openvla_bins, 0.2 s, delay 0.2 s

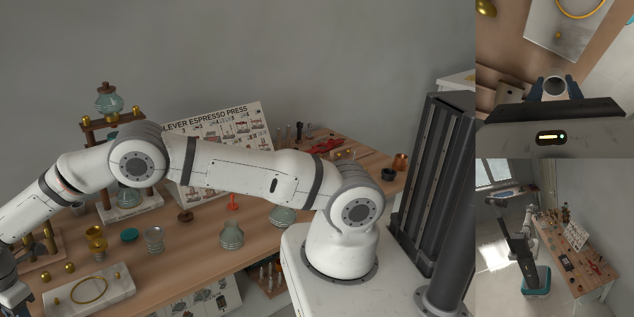R -485 362 775, 3 88 48, 89 20 -41, 44. Base. Camera 717, -2 -88 -47

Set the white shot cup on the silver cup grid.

147 98 136 128 128 128 88 128 128 128
